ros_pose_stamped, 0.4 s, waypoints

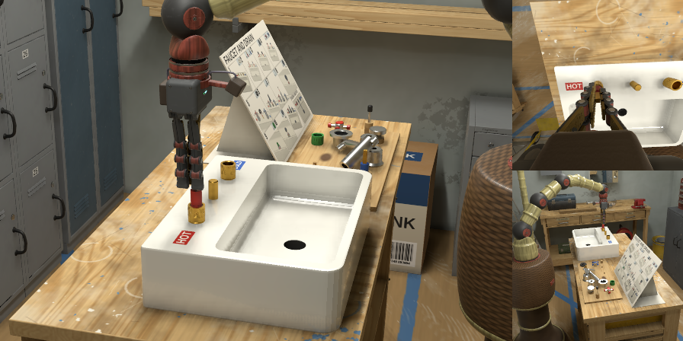R 434 642 1058, 0 -2 -100, 41 -91 1, 8. Base. Camera -470 1630 1606, 57 -73 -37, -79 -62 2
pose: {position: {x: 0.4338, y: 0.6418, z: 1.0578}, orientation: {x: 0.977, y: 0.212, z: -0.004, w: 0.008}}
gripper: {position: 0.0075}
base: {forward: 0.0000, left: 0.0000, turn_left: 0.000}

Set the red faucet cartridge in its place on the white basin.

pose: {position: {x: 0.4340, y: 0.6414, z: 1.0472}, orientation: {x: 0.977, y: 0.214, z: -0.001, w: -0.001}}
gripper: {position: 0.0007}
base: {forward: -0.0004, left: 0.0009, turn_left: 0.000}
